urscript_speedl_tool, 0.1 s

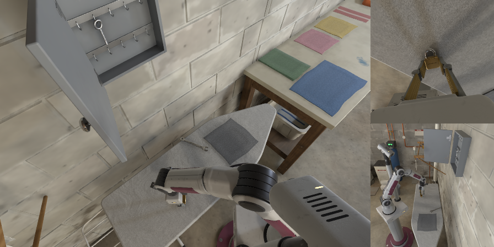R -92 987 244, 11 99 0, 0 0 100, 39. Camera 1892, -6 82 57, 100 7 0

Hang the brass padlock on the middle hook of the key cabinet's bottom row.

speedl(in_tool([-0.002, 0.035, -0.177, -0.08, 0.35, 0.10]), a=5)
rq_move(255)
